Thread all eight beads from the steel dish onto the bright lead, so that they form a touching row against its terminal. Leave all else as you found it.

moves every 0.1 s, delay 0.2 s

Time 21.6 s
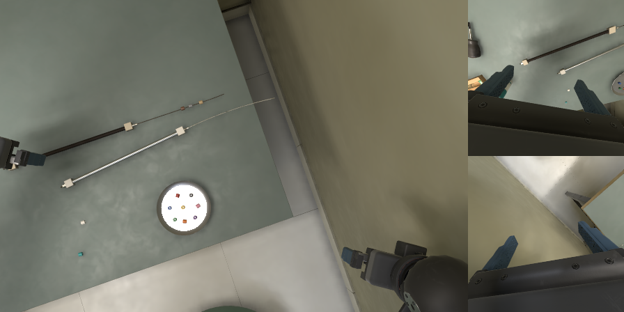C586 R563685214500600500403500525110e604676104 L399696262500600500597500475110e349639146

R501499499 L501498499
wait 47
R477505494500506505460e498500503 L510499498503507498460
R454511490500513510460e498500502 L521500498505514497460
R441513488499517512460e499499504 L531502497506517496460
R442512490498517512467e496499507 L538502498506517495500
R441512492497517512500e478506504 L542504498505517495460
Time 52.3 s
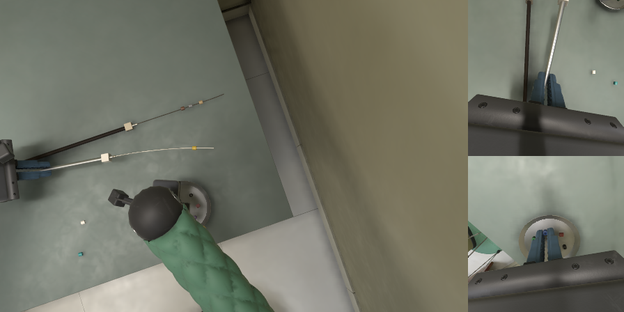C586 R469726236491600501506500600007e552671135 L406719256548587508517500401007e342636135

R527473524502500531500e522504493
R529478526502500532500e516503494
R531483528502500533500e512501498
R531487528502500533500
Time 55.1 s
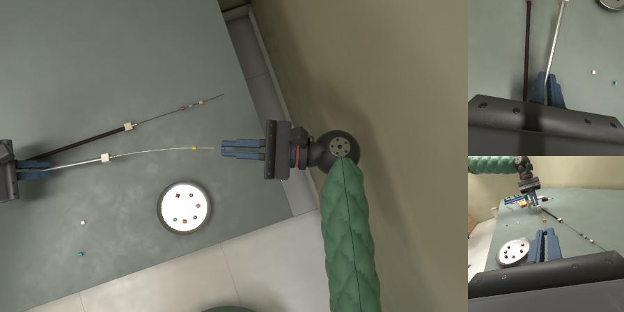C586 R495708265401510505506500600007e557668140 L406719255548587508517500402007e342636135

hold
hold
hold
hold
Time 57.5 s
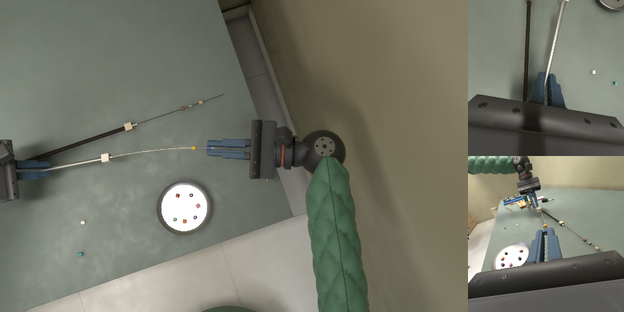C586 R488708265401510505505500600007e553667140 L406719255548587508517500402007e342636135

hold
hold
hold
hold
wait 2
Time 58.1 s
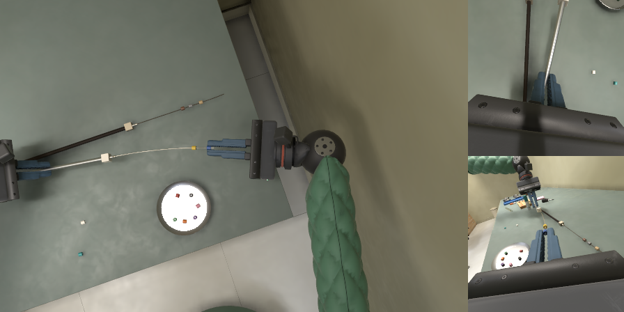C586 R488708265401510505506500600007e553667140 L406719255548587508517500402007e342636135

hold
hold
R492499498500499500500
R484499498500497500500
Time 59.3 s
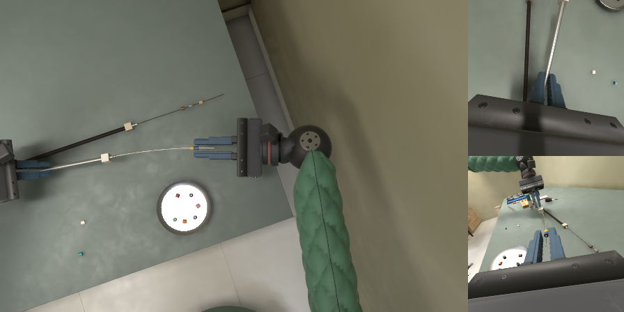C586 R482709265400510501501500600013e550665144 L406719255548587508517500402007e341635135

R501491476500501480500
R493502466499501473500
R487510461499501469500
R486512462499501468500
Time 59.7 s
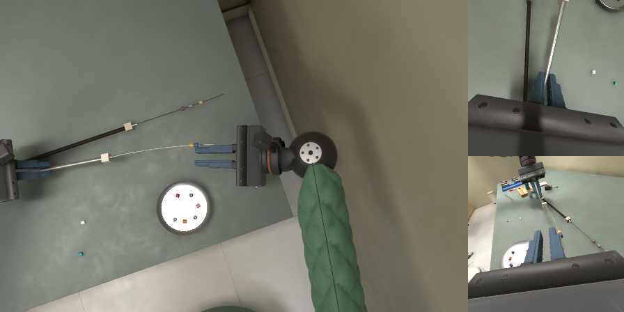C586 R482706259405531501502500600013e554670135 L406719256548587508517500402007e341635135

R485515462499501468500
R487517464499500468500
R487521466499500468500
R489523470499500468500
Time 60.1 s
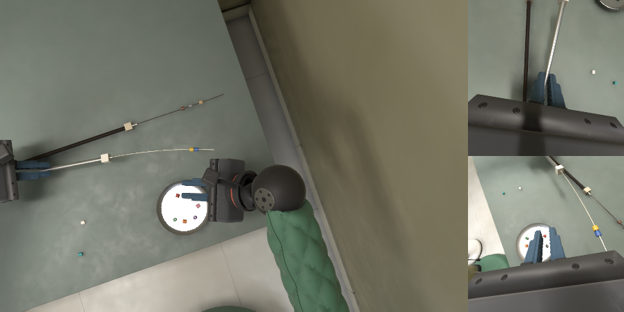C586 R475713242432573502504501600013e561677123 L406719255548587508517500402007e342636135

R491524475499501468500e492494516
R494520480499501468500
R497516486499501468500
R498509491499500470500
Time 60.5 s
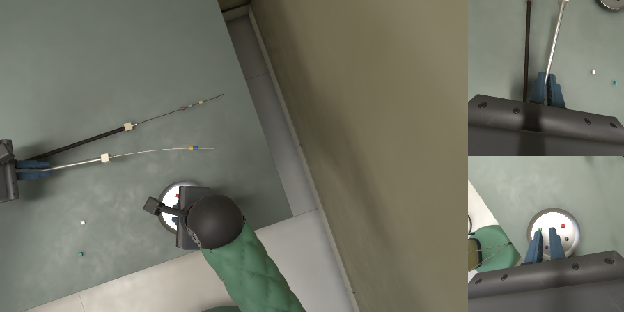C586 R472722232466594501505500600013e560676125 L406719255548587508517500401007e342636135

R499503495500500480500
hold
hold
hold
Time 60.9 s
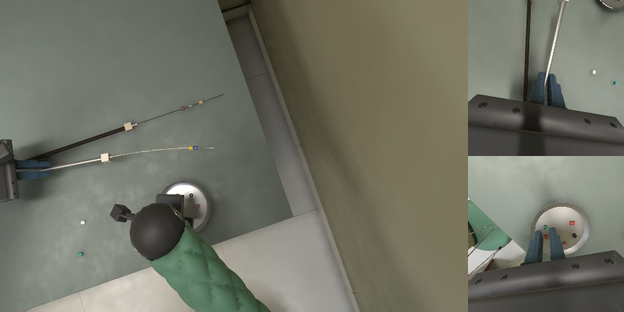C586 R471726229501600501506499600013e554672133 L406719256548587508517500401007e342636135

hold
hold
R499499499
hold
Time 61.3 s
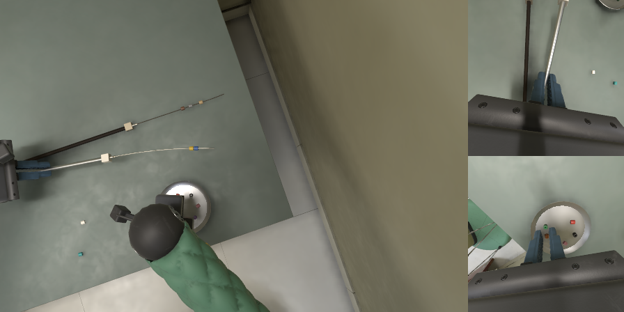C586 R471726229500600501506499600013e554672133 L406719255548587508517500402007e342636135

R500499499
hold
hold
hold
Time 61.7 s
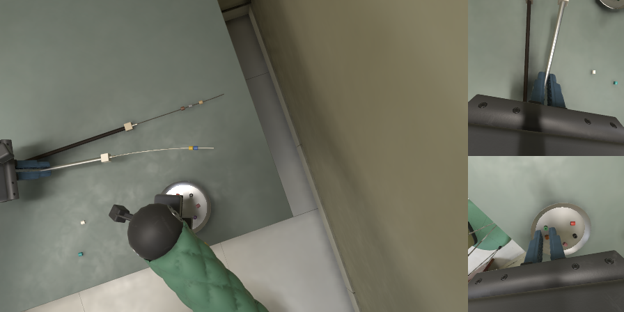C586 R470726229500600501506499600013e554672133 L406719256548587508517500402007e342636135

hold
hold
R501504499499500500500
R502509499
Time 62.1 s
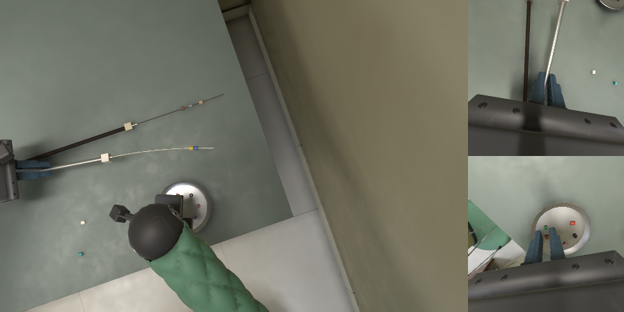C586 R471726229500600501506499600013e554672133 L406719255548587508517500401007e342636135

R502510499
R501507499
R500505499e497496506
R501503499500500500494
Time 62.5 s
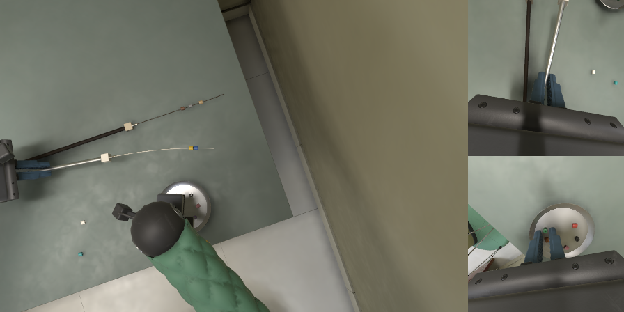C586 R471730229500600500506500600013e553672133 L406719255548587508517500402007e342636135

R501500499
hold
hold
R501496499500500501500
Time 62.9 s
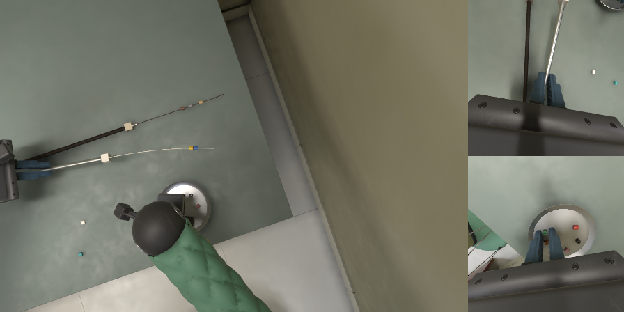C586 R471731229500600499506501600007e554672133 L406719255548587508517500402007e342636135

R502486501501500507500
R505475505501500514497
R512469513501500522506
R518469522501500528500e519503493
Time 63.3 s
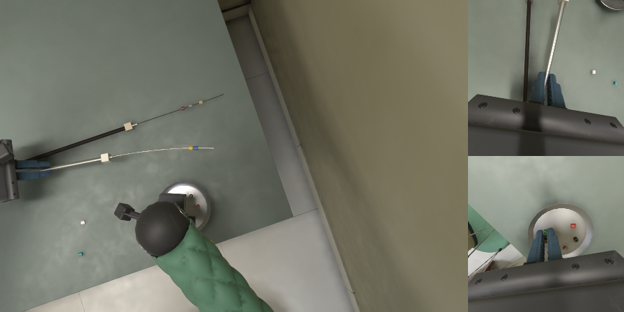C586 R471726230491600500506500600007e556673131 L406719256548587508517500401007e342636135

R525474529502501532500e519502495
R527478533502501533500e515501497
R528484533502500533500e509500501
R528487533502500533500e503497506
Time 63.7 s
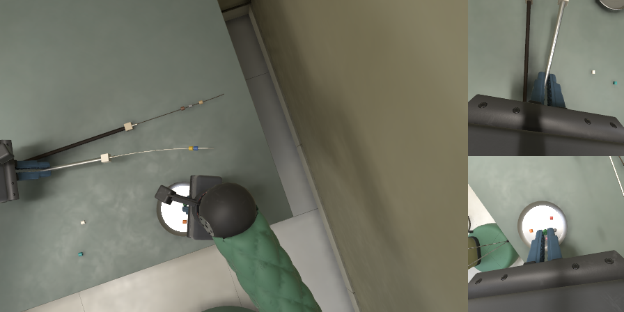C586 R480716241451587502506501600007e565675127 L406719255548587508517500402007e342636135

R530489534502501533500e499494511
R528489533502501532500
R525490530502501532500
R520490526503501532500
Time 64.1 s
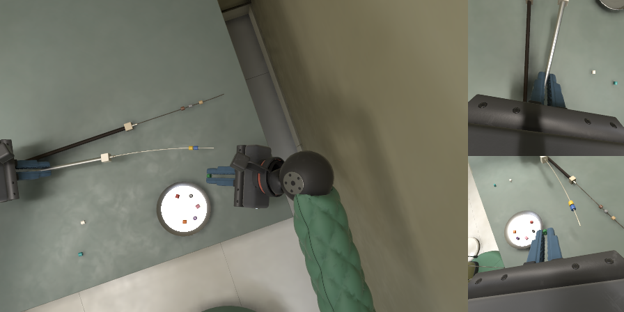C586 R492712255418557504506501600007e566674129 L406719256548587508517500402007e342636135

R512493519502501532500
R503494512502501530500
R497496506501501519500
R494498501
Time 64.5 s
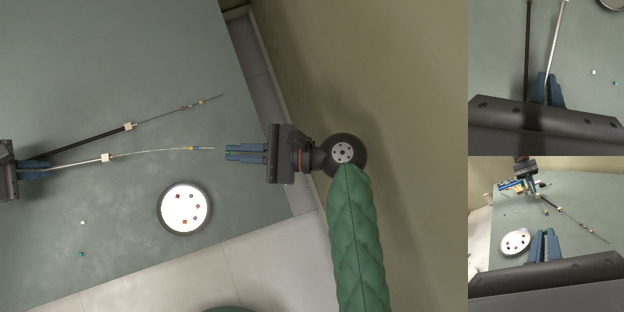C586 R498709264401515506506501600007e559669138 L406719256548587508517500402007e342636135

R495498499
R497498499
R498498499
L501498499
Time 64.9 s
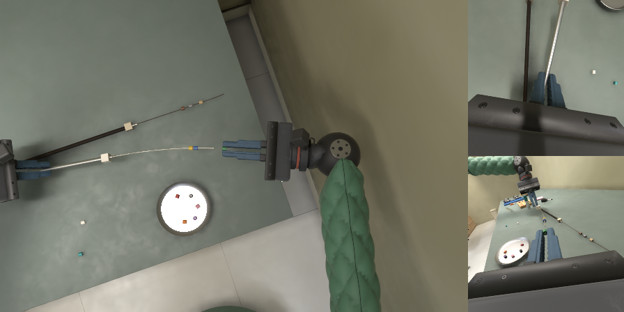C586 R495709265401509507507501600007e557668139 L406719255548587508517500402007e341635135

hold
hold
hold
hold
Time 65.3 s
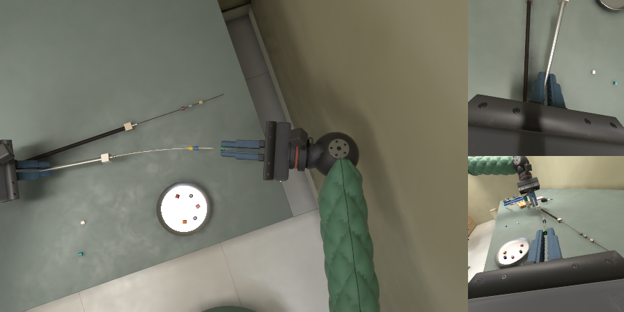C586 R495709265401509507507501600007e556668140 L406719255548587508517500402007e342636135

R502498498
hold
hold
hold
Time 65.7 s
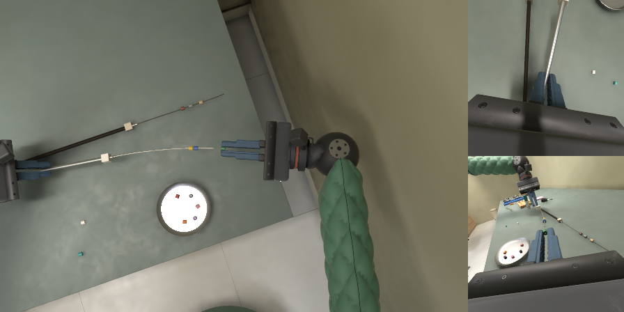C586 R495709265401509507507501600007e557668139 L406719255548587508517500402007e341636135

hold
hold
hold
hold
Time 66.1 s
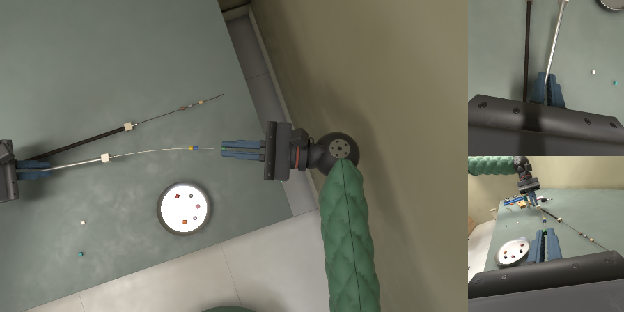C586 R495709265401509507507501600007e557668139 L406719255548587508517500402007e342636135

hold
hold
hold
hold
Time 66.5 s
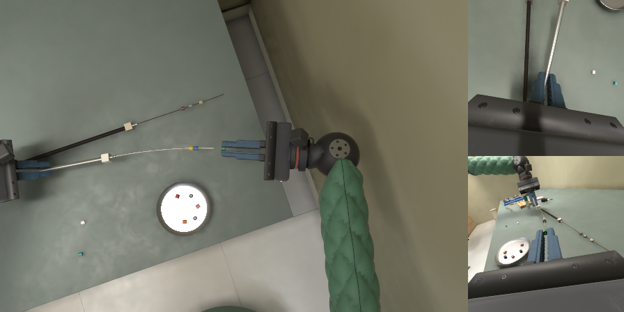C586 R495709265401509507507501600007e557668139 L406719255548587508517500402007e342636135

hold
hold
hold
hold
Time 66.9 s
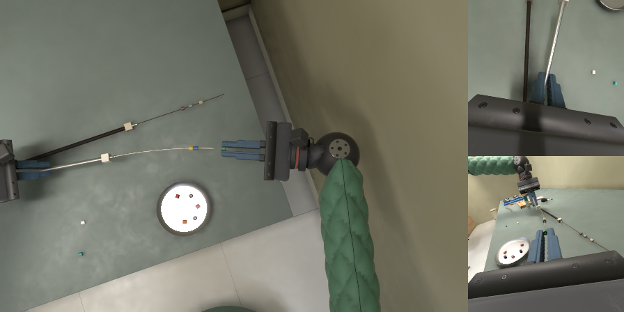C586 R495709265401509507507501600007e557668139 L406719255548587508517500402007e342636135

hold
R499497498
R497496498
R495496498
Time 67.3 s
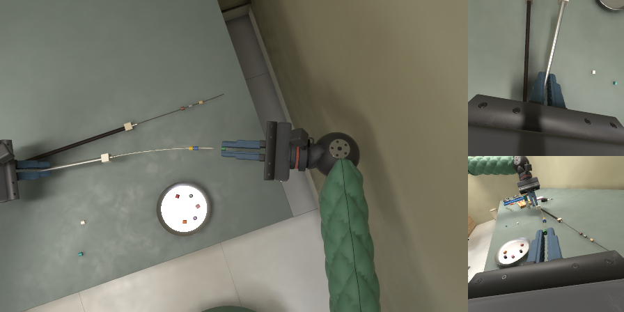C586 R495709265401509507507501600007e557668139 L406719255548587508517500402007e341636135

R495497498
R495498499
R496499499
R497499499
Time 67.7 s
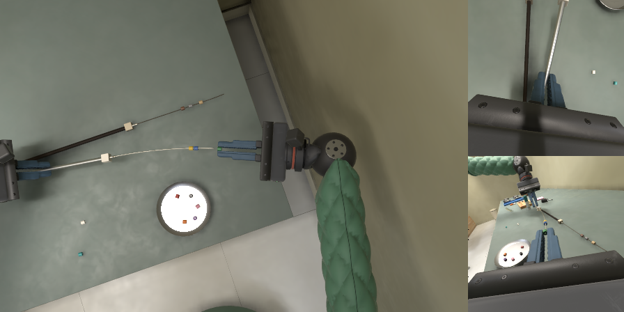C586 R493708265401509507507501600007e556669139 L406719255548587508517500402007e341636135

R498498499
R498498499
R497498499
R496499499
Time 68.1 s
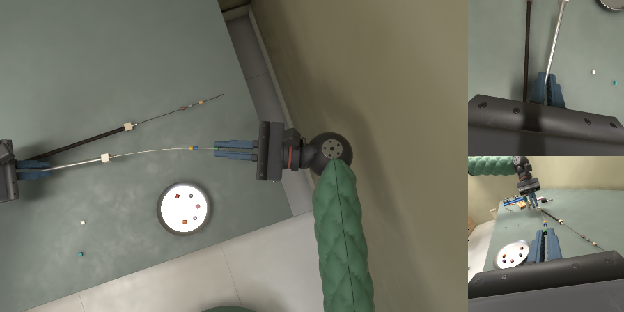C586 R491708265401509507507501600007e555668139 L406719255548587508517500402007e342636135

R496498499
R495498499
R495498499
R496498499
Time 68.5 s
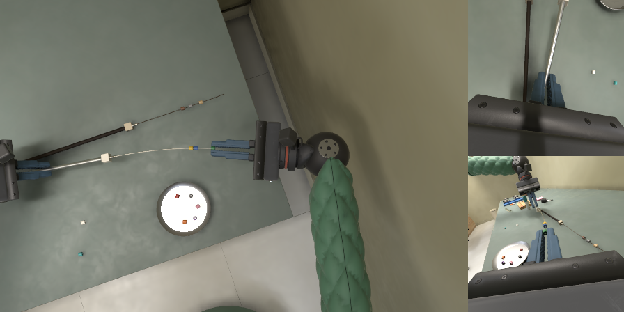C586 R490709265401509507507501600007e554668140 L406719255548587508517500402007e341636135

hold
hold
hold
hold
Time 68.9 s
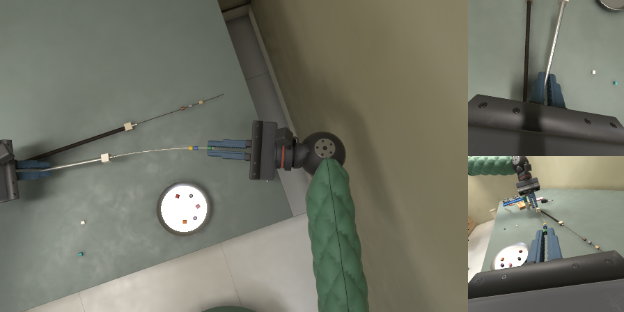C586 R488709265401509507507501600007e553668140 L406719255548587508517500402007e342636135

hold
hold
hold
hold
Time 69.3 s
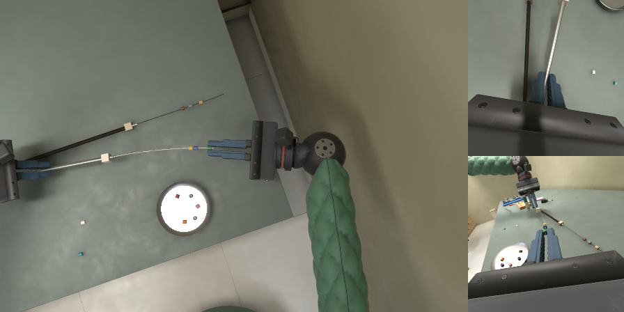C586 R488709265401509507507501600007e553668140 L406719255548587508517500402007e341636135

R499499498
R492499498501498501500
R484500499501497501500
R484500500501496500500
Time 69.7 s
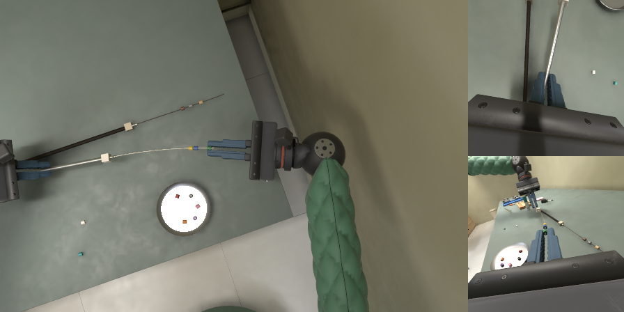C586 R488709265401509506507501600007e553668140 L406719255548587508517500402007e341636135

R488500499501496500510 L500498499
R494499498500497500507
R499498498500499500500
hold
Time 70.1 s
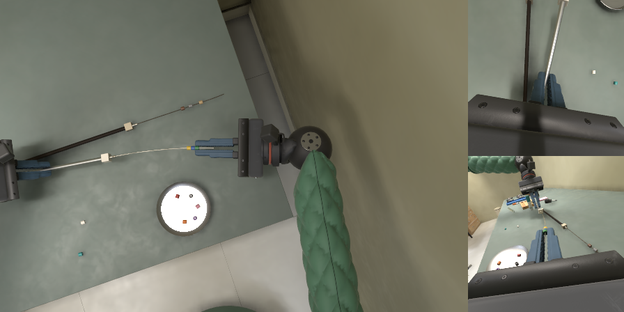C586 R481710265400508501501500600017e550664145 L406719256548587508517500401007e342636135

R502496498
R505488496502498496500
R509481490505495491500
R507483479509491484500 L501498499
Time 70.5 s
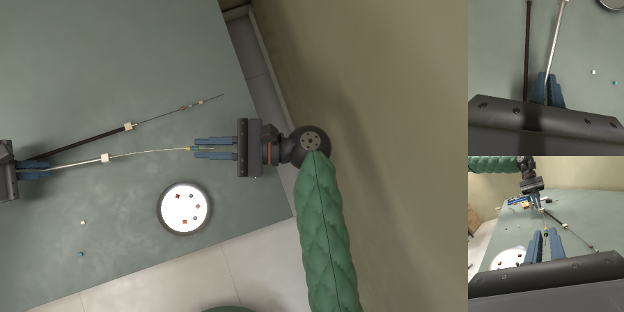C586 R482709265400508500500500600014e550665145 L406719255548587508517500402007e341635135

R503492467512487478500
R498498461514485475500
R497500460514484474500
R496503461513485475500
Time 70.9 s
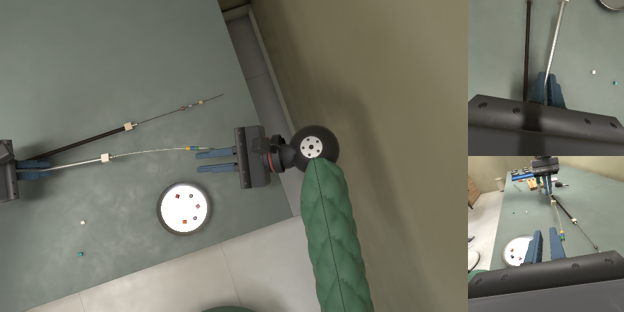C586 R483704254408539488482486597014e560670136 L406719255548587508517500402007e341636135

R496505463513485475500e523500500 L500498499
R496512465514484474500
R497519470514484474500
R498527478514484474500
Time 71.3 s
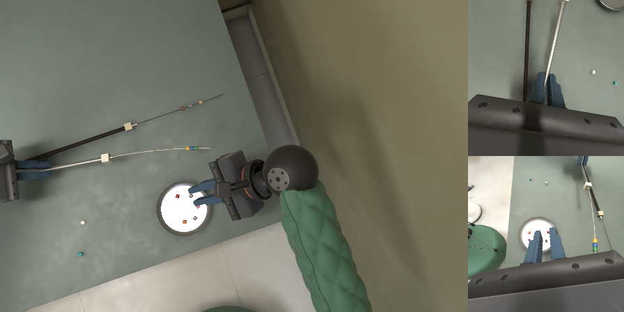C586 R482706240428567482459480589014e567672133 L406719255548587508517500402007e342636135

R500532485513485474500
R500530491513485474500
R500526494514485474500
R500517497514485475500
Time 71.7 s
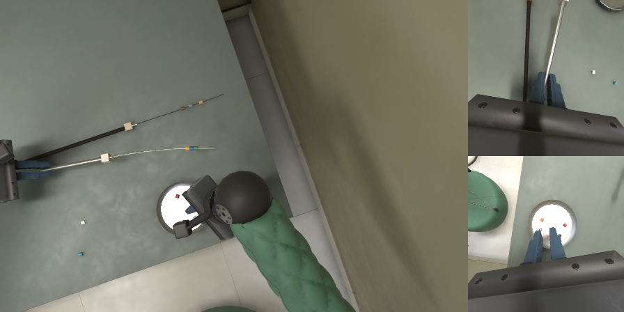C586 R481718232462591485434484573014e574670135 L406719255548587508517500402007e341636135

R501511497513486476500
R501504498509491484500
hold
hold
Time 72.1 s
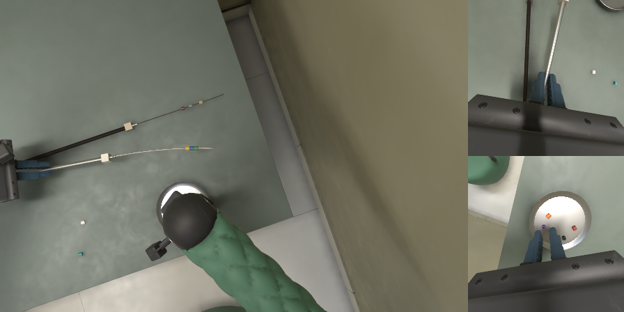C586 R480726231497600499417498556014e573666142 L406719255548587508517500401007e341636135

hold
L501498499
hold
R500499499
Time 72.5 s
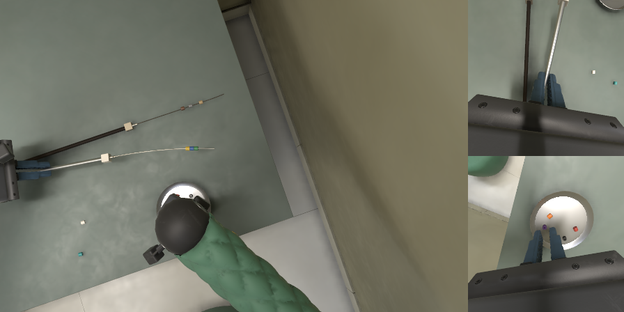C586 R481726231500600501417499555014e573665143 L406719255548587508517500402007e341636135

R500499499
R500499499
hold
hold
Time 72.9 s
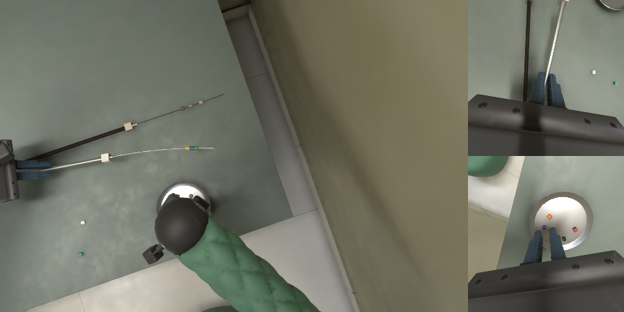C586 R480726231500600501417499555014e573665143 L406719255548587508517500402007e342636135

hold
hold
hold
R501503499
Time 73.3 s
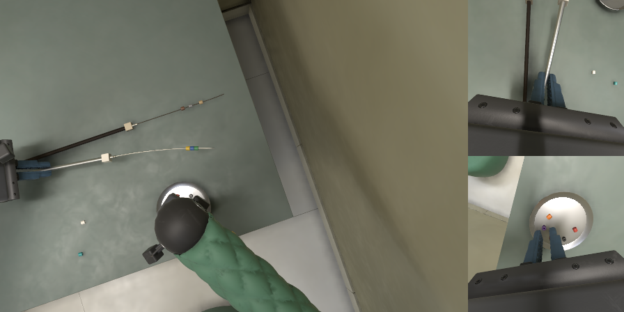C586 R480726231500600501417499555014e573665143 L406719255548587508517500402007e342636135

R502508498499500499500
R502510498
R501507499
R500504499
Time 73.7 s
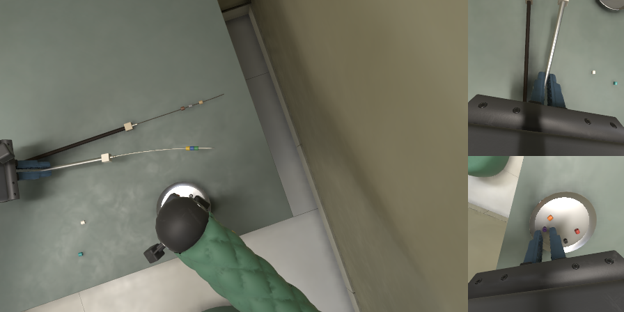C586 R481729231500600500417501555014e572666143 L406719255548587508517500402007e342636135

R500502499500500501493
hold
hold
hold
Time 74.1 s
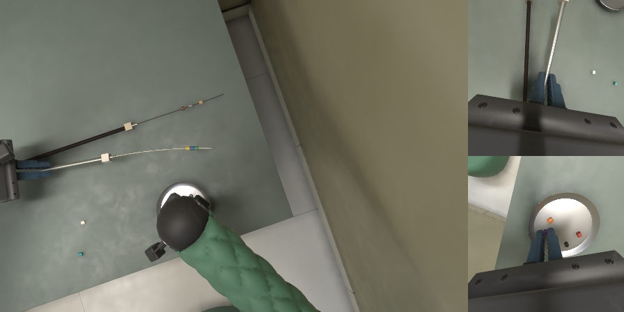C586 R481731231500600499417500555007e571666143 L406719255548587508517500402007e342636135

R501496498500500500497
R500487498498502504500e500497503
R499476496496506510500e503500499
R498466493493510516500e504505491
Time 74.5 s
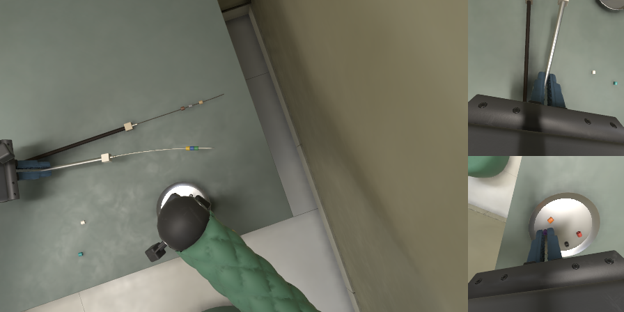C586 R481730231499600499417500556007e571666143 L406719256548587508517500402007e342636135

R495462488490512520500e502510484
R496460490488514523500
R500463497488514524500
R508473512488514524500 L500498499
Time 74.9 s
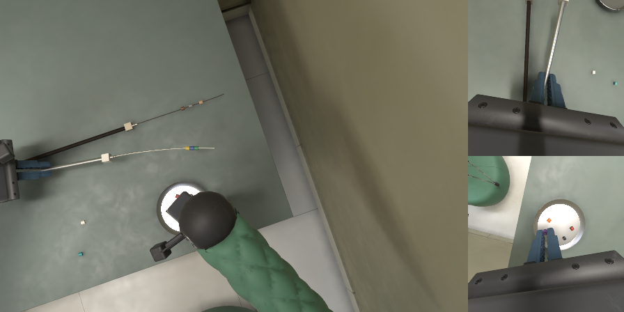C586 R479717228476597490427489567007e575668138 L406719255548587508517500402007e342636135

R515486526488514524500
R520495534489514523500
R521499535489515524500
R519500534489514523500
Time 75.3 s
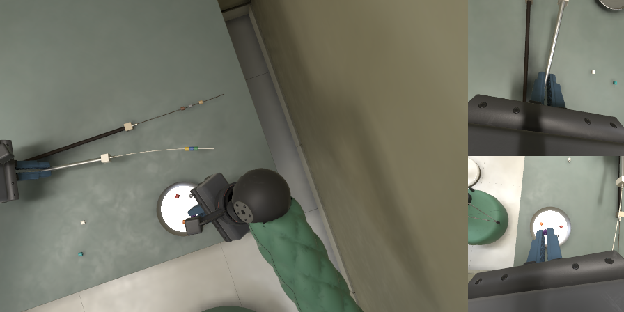C586 R484708237439578483451480585007e573672132 L406719255548587508517500402007e342636135

R520500534489514523500
R520499535489514523500
R520500534489515523500
R517500530489514523500
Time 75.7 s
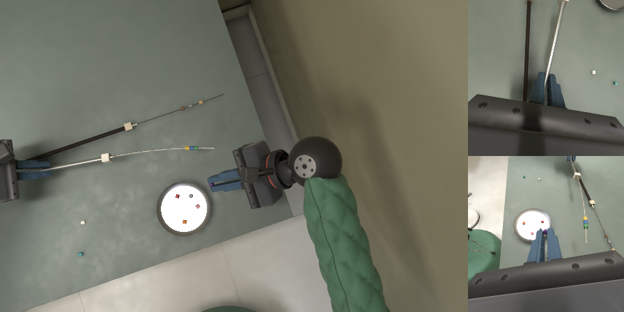C586 R491709250417554486472481594007e569671134 L406719256548587508517500402007e341636135

R514500526489514523500
R506499520489514523500
R500498513490514521500
R494498505493509514500
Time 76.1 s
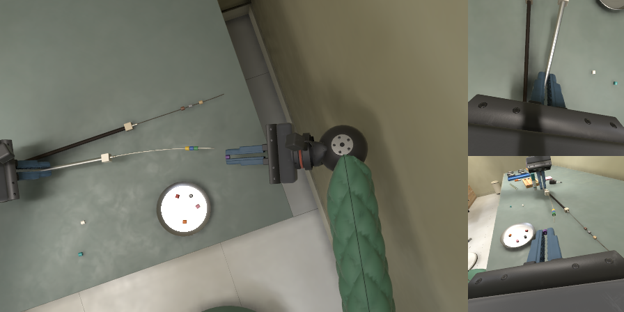C586 R498709262403523498496492600007e563669139 L406719256548587508517500402007e341636135

R493498500
R493498500
R496499499
R499499499
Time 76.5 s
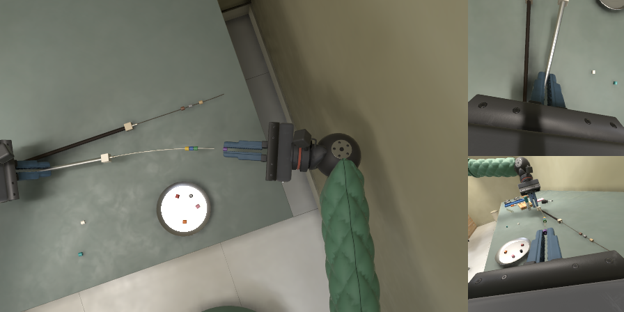C586 R496709265400507507507500600007e556668139 L406719255548587508517500402007e341636135

hold
hold
hold
hold
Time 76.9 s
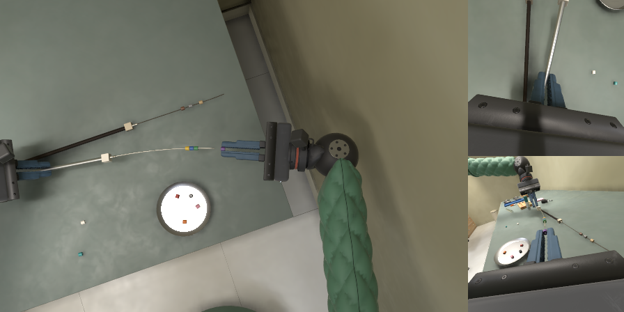C586 R495709265400507507507500600007e556668140 L406719256548587508517500402007e341636135

hold
hold
hold
R501497499
